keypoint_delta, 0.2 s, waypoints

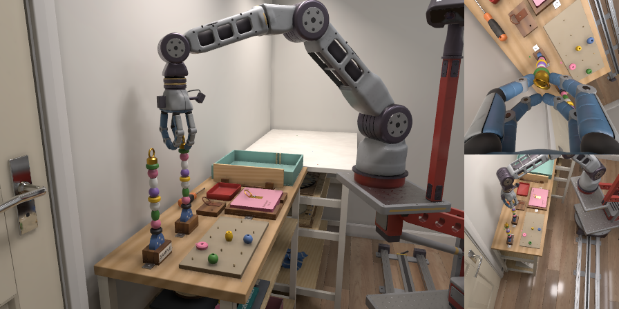R -149 209 979, 0 100 -1, 64 -1 -77, 18, tips 18 -16 146, 18 18 146, -18 8 143, -18 -7 143. Base. Camera 1243, 0 24 97, 100 1 0

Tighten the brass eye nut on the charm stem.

R498500508519500493479500505t500508497i500488496m500499500r500501500 B500500500
